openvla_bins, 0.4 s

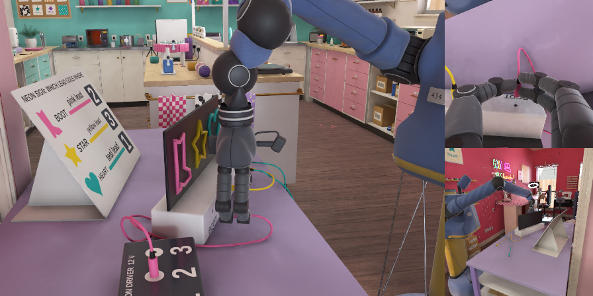R 30 126 780, 4 95 29, -20 30 -93, 2, tips 0 -15 159, 15 8 160, -15 11 160. Base. Camera 391, -1 -95 -30

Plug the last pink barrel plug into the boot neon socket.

123 127 129 130 130 131 0 128 128 128 128 128 128 128 128 128 128 128 128
